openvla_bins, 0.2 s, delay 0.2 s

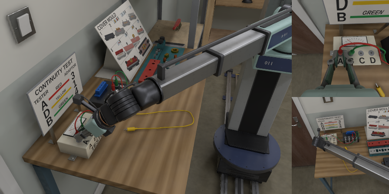R -211 121 780, -67 43 60, 28 -60 75, 13. Base. Camera 661, -1 -79 -61

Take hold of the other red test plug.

128 134 133 128 128 128 0 128 128 128
